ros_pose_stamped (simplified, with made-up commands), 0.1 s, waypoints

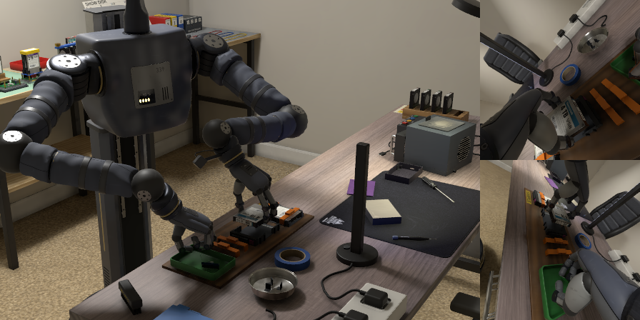R 528 -143 27, 0 0 -100, 35 94 0, 2, tips 18 34 106, 18 59 108, 6 44 74, -10 40 66, -22 39 60. L 504 52 65, -5 13 -99, -95 -31 1, 63, tips 16 -9 125, 24 -86 125, 7 -86 125, -10 -43 56, -22 -42 51. Base. Camera 1704 -905 798, -74 57 -36, 61 79 -1
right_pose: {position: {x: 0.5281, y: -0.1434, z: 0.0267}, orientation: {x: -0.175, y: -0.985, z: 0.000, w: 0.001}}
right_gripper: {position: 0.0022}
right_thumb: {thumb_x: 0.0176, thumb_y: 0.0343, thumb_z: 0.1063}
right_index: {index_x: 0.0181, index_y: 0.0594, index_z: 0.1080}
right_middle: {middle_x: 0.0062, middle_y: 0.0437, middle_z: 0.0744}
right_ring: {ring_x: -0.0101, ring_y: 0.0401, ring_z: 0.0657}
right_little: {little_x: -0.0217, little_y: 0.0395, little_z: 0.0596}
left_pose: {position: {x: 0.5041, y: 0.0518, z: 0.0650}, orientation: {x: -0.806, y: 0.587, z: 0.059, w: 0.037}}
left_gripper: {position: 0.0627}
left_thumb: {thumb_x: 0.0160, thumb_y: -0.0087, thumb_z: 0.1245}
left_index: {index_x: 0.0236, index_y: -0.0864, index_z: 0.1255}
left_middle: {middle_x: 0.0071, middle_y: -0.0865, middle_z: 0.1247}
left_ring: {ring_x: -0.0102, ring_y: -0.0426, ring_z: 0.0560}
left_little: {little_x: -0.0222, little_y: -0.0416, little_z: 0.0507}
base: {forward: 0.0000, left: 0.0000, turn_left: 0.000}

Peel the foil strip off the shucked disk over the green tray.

right_pose: {position: {x: 0.5280, y: -0.1434, z: 0.0268}, orientation: {x: -0.175, y: -0.984, z: 0.000, w: 0.001}}
right_gripper: {position: 0.0025}
right_thumb: {thumb_x: 0.0174, thumb_y: 0.0339, thumb_z: 0.1069}
right_index: {index_x: 0.0167, index_y: 0.0587, index_z: 0.1078}
right_middle: {middle_x: 0.0061, middle_y: 0.0439, middle_z: 0.0746}
right_ring: {ring_x: -0.0102, ring_y: 0.0400, ring_z: 0.0656}
right_little: {little_x: -0.0213, little_y: 0.0393, little_z: 0.0589}
left_pose: {position: {x: 0.5040, y: 0.0518, z: 0.0656}, orientation: {x: -0.804, y: 0.590, z: 0.062, w: 0.038}}
left_gripper: {position: 0.0488}
left_thumb: {thumb_x: 0.0219, thumb_y: -0.0678, thumb_z: 0.1014}
left_index: {index_x: 0.0212, index_y: -0.0554, index_z: 0.1196}
left_middle: {middle_x: 0.0055, middle_y: -0.0551, middle_z: 0.1150}
left_ring: {ring_x: -0.0103, ring_y: -0.0428, ring_z: 0.0558}
left_little: {little_x: -0.0217, little_y: -0.0417, little_z: 0.0510}
